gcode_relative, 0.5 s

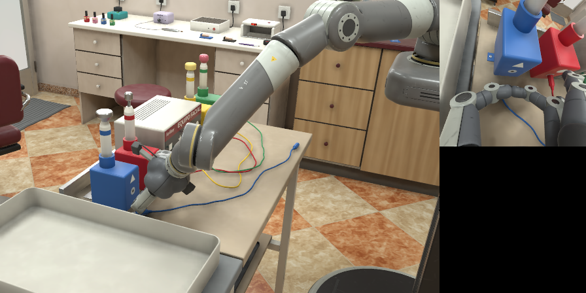R 636 523 48, 64 -27 -72, -2 -94 34, 0, tips 0 -13 155, 30 105 171, 0 5 156, -30 105 171. Camera 77 1376 651, 36 -83 -42, -91 -42 5

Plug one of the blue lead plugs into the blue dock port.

G91 G1 X-19.5 Y6.3 Z1.0 A7.2 B0.2 C7.4 S0.0
M100 (thumb) 0.0 -11.5 6.1
M100 (index) 0.0 -16.7 8.1
M100 (middle) 0.0 16.3 12.2
M100 (ring) 0.0 -16.7 7.5
